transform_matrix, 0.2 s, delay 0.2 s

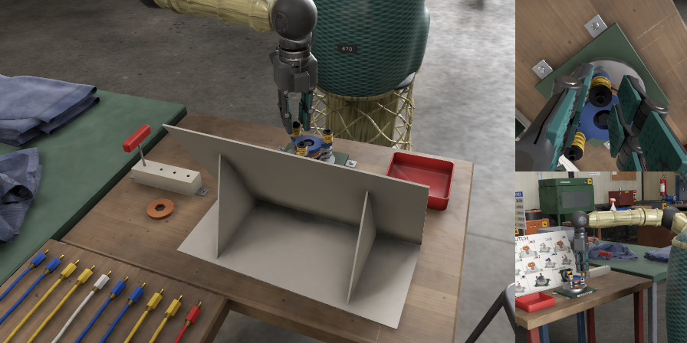R 722 8 116, 0 0 -100, -58 82 0, 26. Camera 1534 289 658, -71 -34 -62, -38 92 -7
matrix: -0.818 -0.575 -0.001 0.722 -0.575 0.818 -0.002 0.008 0.002 -0.001 -1.000 0.116; gripper: 0.026

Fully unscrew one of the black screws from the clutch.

matrix: -0.982 0.187 -0.002 0.722 0.187 0.982 -0.001 0.008 0.002 -0.001 -1.000 0.116
